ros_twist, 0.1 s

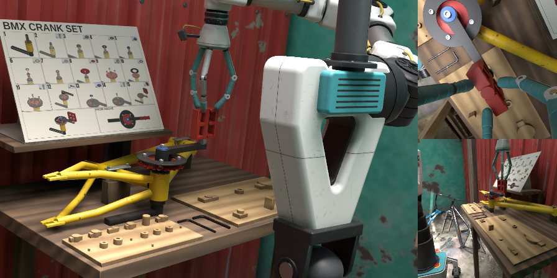R 573 -177 266, 0 0 -100, 62 -78 0, 40, tips 0 -28 200, 24 9 203, -22 13 199. Base. Camera -675 800 531, 76 -61 -22, -60 -79 11

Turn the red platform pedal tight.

twist: {linear: {x: -0.036, y: -0.017, z: 0.178}, angular: {x: 0.00, y: 0.00, z: 0.00}}
gripper: {position: 0.067}
thumb: {thumb_x: 0.000, thumb_y: -0.065, thumb_z: 0.002}
index: {index_x: 0.041, index_y: 0.039, index_z: -0.003}
middle: {middle_x: -0.055, middle_y: 0.030, middle_z: 0.000}
cmd_vel: {linear: {x: 0.000, y: 0.000}, angular: {z: 0.00}}
